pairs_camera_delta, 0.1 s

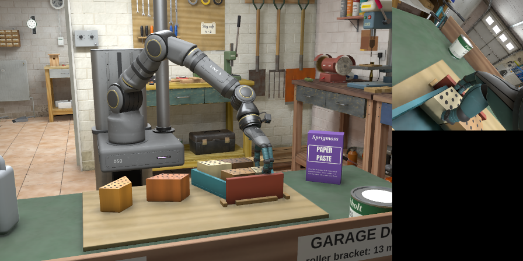R 186 104 1160, 3 99 15, 28 14 -95, 50, tips 13 5 104, 18 68 105, 3 68 105. Base. Camera 1286, -1 -98 -21

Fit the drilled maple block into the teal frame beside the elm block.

position x=+0 y=+0 z=-1 grip=+18 thumb thumb_x=+0 thumb_y=-7 thumb_z=+0 index index_x=+0 index_y=+12 index_z=+0 middle middle_x=+0 middle_y=+12 middle_z=+0
